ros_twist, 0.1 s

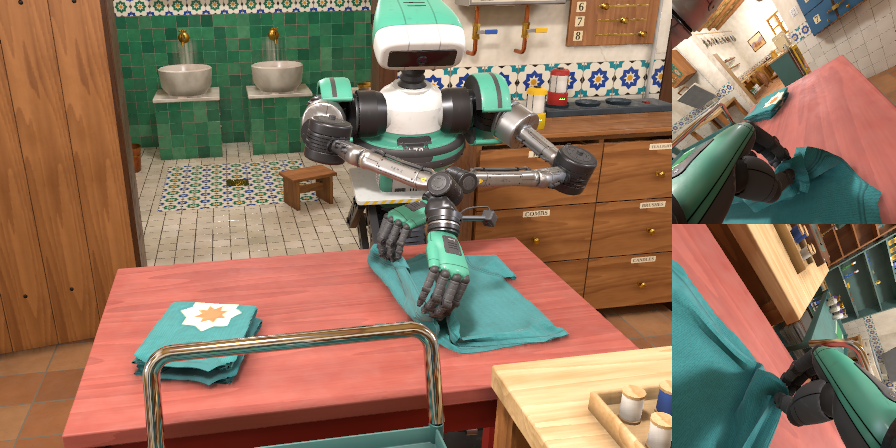R 739 -96 67, 5 -34 -94, 99 15 -1, 0, tips 16 44 122, 19 58 125, 3 56 125, -13 52 122, -28 54 110. L 463 -132 62, 5 -34 -94, -36 87 -33, 0, tips 17 -43 123, 21 -59 126, 4 -57 125, -13 -51 122, -28 -53 110. Base. Camera 1764 -394 644, -93 10 -36, 12 99 -1

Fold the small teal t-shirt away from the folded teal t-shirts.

right_twist: {linear: {x: -0.001, y: 0.038, z: -0.016}, angular: {x: -0.23, y: 0.01, z: 0.00}}
right_gripper: {position: 0.000}
right_thumb: {thumb_x: 0.000, thumb_y: 0.000, thumb_z: 0.000}
right_index: {index_x: 0.000, index_y: 0.000, index_z: 0.000}
right_middle: {middle_x: 0.000, middle_y: 0.000, middle_z: 0.000}
right_ring: {ring_x: 0.000, ring_y: 0.000, ring_z: 0.000}
right_little: {little_x: 0.000, little_y: 0.000, little_z: 0.000}
left_twist: {linear: {x: -0.008, y: 0.043, z: -0.017}, angular: {x: -0.22, y: 0.02, z: -0.01}}
left_gripper: {position: 0.000}
left_thumb: {thumb_x: 0.000, thumb_y: 0.000, thumb_z: 0.000}
left_index: {index_x: 0.000, index_y: 0.000, index_z: 0.000}
left_middle: {middle_x: 0.000, middle_y: 0.000, middle_z: 0.000}
left_ring: {ring_x: 0.000, ring_y: 0.000, ring_z: 0.000}
left_little: {little_x: 0.000, little_y: 0.000, little_z: 0.000}
cmd_vel: {linear: {x: 0.000, y: 0.000}, angular: {z: 0.00}}
